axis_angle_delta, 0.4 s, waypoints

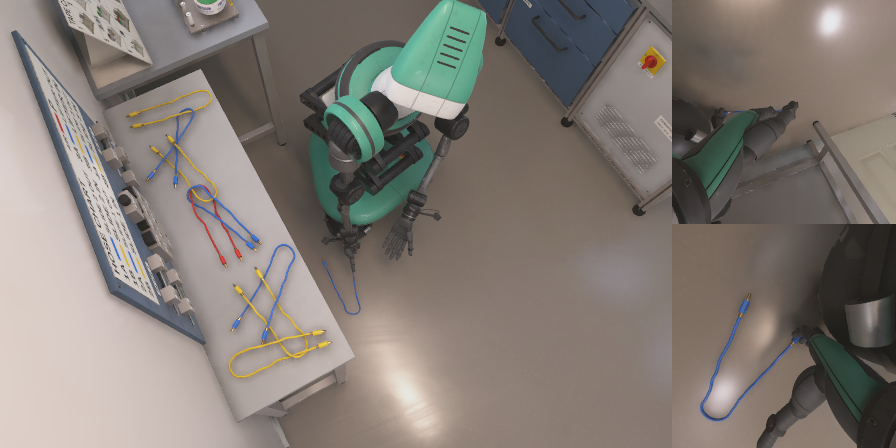R 265 -305 66, 68 -31 -66, -57 34 -75, 96, tips 16 -36 107, 23 130 107, 2 130 109, -13 130 104, -31 125 83. L 378 -175 260, 38 -92 7, -3 7 100, 8, tips 68 -88 86, 29 -108 120, 5 -114 128, -18 -109 121, -41 -92 105. Base. Camera 751 -737 2209, -29 22 -93, 64 77 -2

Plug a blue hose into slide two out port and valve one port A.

right position: 0.1 0.0 0.1; rotation: -0.53 -0.85 -0.08 0.6; thumb: 0.0 0.0 0.0; index: -1.2 -0.2 0.0; middle: 1.1 0.4 -0.2; ring: 0.0 0.0 0.0; little: 0.0 -0.1 0.1
left position: 0.0 0.0 0.0; gripper: 0.5; thumb: 0.1 0.0 0.0; index: -0.1 0.3 0.1; middle: 0.0 0.2 0.0; ring: 0.1 0.4 0.2; little: 0.1 0.2 0.1
base: 0.0 0.0 0.0
